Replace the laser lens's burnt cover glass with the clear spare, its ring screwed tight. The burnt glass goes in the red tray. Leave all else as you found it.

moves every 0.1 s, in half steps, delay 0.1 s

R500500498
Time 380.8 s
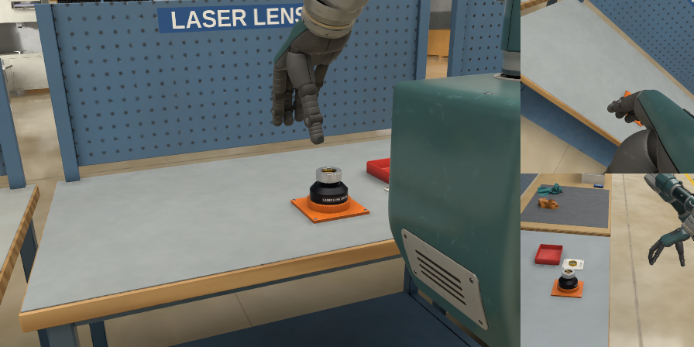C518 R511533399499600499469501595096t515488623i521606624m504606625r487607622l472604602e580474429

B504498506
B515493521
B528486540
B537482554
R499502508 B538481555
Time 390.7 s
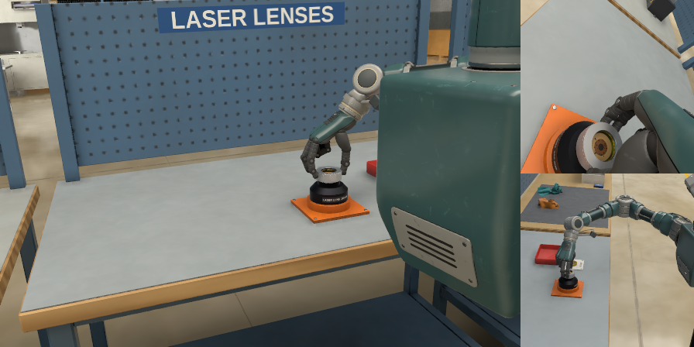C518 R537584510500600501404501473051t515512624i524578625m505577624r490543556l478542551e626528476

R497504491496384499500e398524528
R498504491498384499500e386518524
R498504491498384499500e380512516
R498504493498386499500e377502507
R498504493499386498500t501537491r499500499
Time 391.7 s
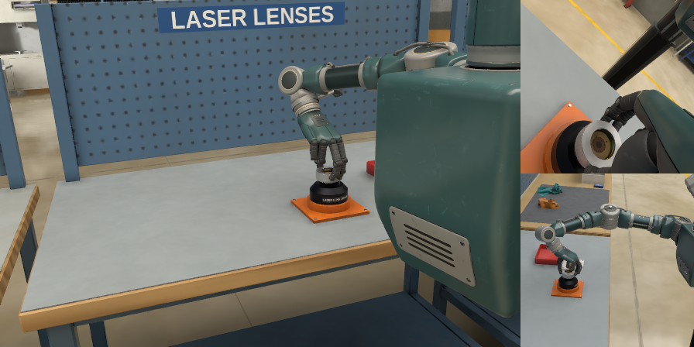C518 R537585510500600500554500416052t519512624i524580625m506578625r489543556l478542551e581525479

R499500498500496500500t500498500i499500500m500501500
R499502498500536500500t499498500i499501500
R499500498502578501500t499497500i499502500m500502500e529508507
R499500498502606501500t499494500i500506500m500507500r501499502l501499502
R501496496502618501500t498495500i500507500m500508500r501498506l500499503e584504513
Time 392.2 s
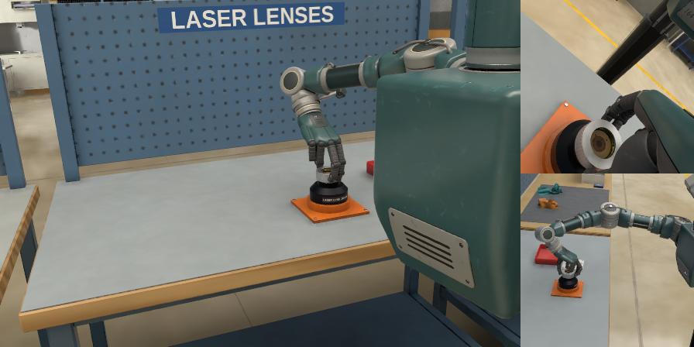C518 R536585510500600501517500401060t518507624i524584625m505581625r490542556l478542551e586525480

R502498494501620502500t498498500i500504500m501506500r500500505l501498505e603498510
R501496496501620502500t498501500r500499503l500499504
R501496496502620501500r500500502l500500503e619490492
R499496496502620501500t499501500r500500502l500500502e616482483
R499498496501618502500r500500502e608472474
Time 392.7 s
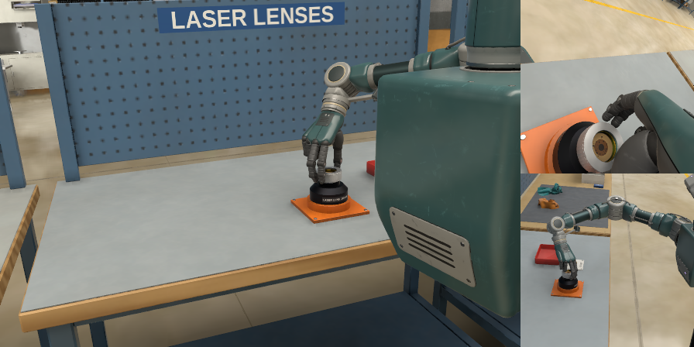C518 R537585510501600500423501436067t516506624i524588625m506587625r490541562l478540557e614523479

R499498496501614502500r500500502l501500501
R499498496501608502500r500500502l501500501e569458471
R499496496502592501500r500500502
R499496498502578501500l500499501e515440479
R499498498502570501500r500499501
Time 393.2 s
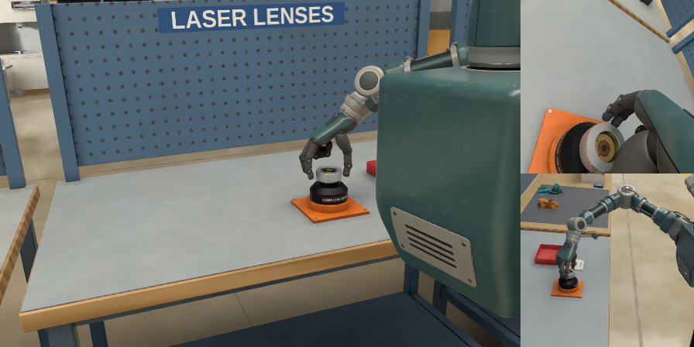C518 R537585510501600500401501517067t515506624i524588625m506587625r490541565l479540559e629511472

R499498498502564501500l500499501e475418480
R501498496502558501500e462422482
R501498496502554501500e468448488
R499500496500554500500e484484497
R499500498500558500500e498514508
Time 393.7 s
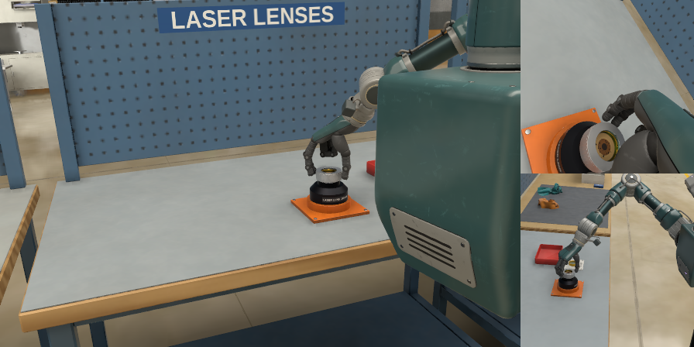C518 R537585509500600500422500563067t515506624i524588625m506587625r490540566l479539560e622496469

R498498499502572501500e499538518
R496496499502588501500e490554526
R496496499502602501500e469560533
R497498497502610501500
R499498498502618501500
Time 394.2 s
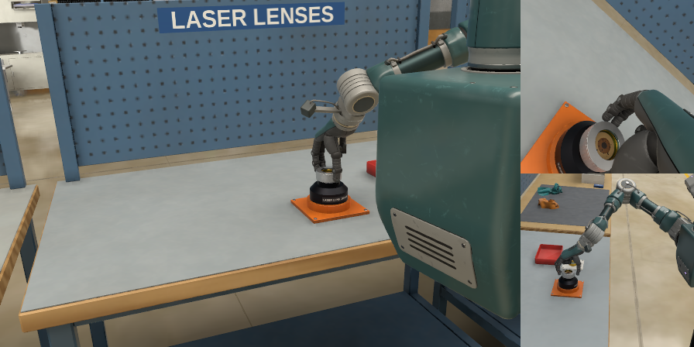C518 R537585510500600500488500599067t515506624i524588625m506587625r490540566l479539560e617506475

R497500497502620501500e391500515
R497500497500620500500
R499500498501620498500e396516506
R501500496499620498500e404516500
R499500496500620500500
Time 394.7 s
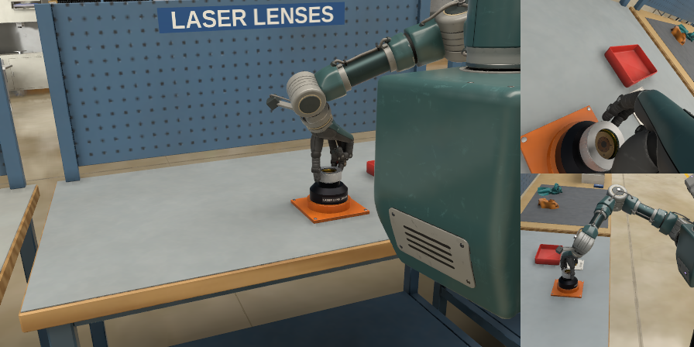C518 R537585510500600500580500560067t515506624i524588625m506587625r490540566l479539560e591508477

R497498495500620500500e430530498
R499500496500618500500m500499500
R499498496500598500500t500506500i500494500m500494500e455524497
R501500496500568500500t500512500i500488500m500488500e466506494
R501496496502538501500t500512500i500488500m500488500
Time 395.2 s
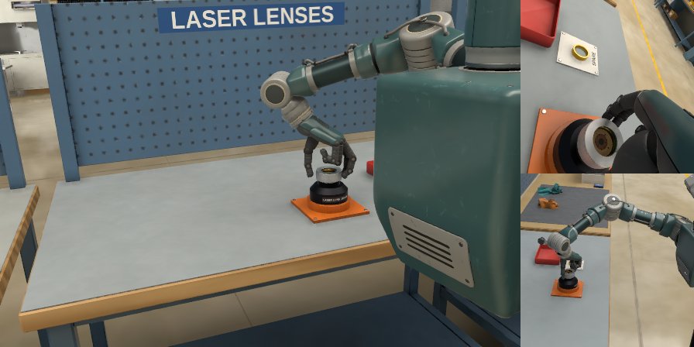C518 R537585510500600500597500475057t515511625i524583625m506582625r490540566l479539560e578514477

R499498496500516500500t500499500i499500500m499500500
R497498497t500509499i499497500m500497499r500500499l500500499
Rt501524496i499490499m500491497r500500497l501500497
Rt502535491i498482497m500484495
R499498496502472501500t502528494i498484498m500485497r500500497l501501497e501484496
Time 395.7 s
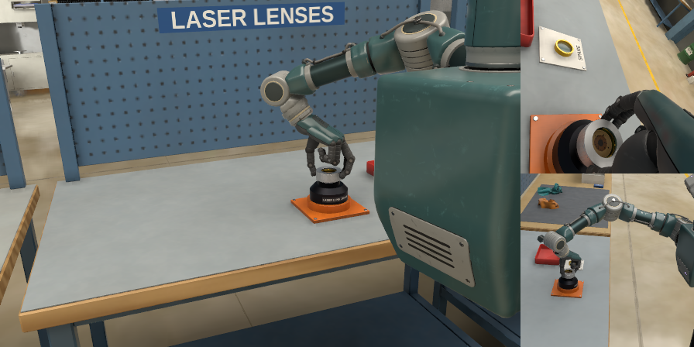C518 R536585510500600500595500468051t516515624i524582626m506581625r490540563l479539557e577514476

R499498498500428500500i498482497m500484496r500500497l501501497
R499498498500396500500t501525495i498483498m500485497
R498498499500386500500t501524495i498484498r500500497l500500498e545460497
R498498499500386500500t501523495m500486497l500500498
R496498499500386500500i499485498r500501497l500500498e574482504
